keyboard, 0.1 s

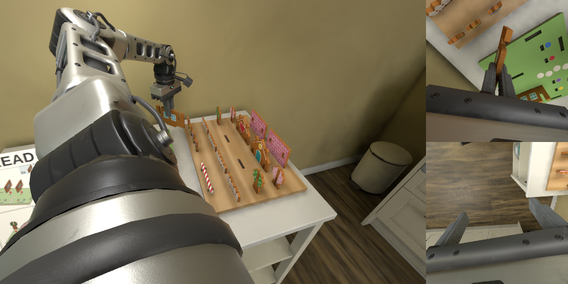R 305 172 113, 0 100 0, -44 0 90, 110. L -167 371 641, -3 100 0, -48 -1 -88, 7. Base. Head 64 39. Camera 519, 0 63 78, 100 0 0

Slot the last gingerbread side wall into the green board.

L> a11 s3 e4 x7
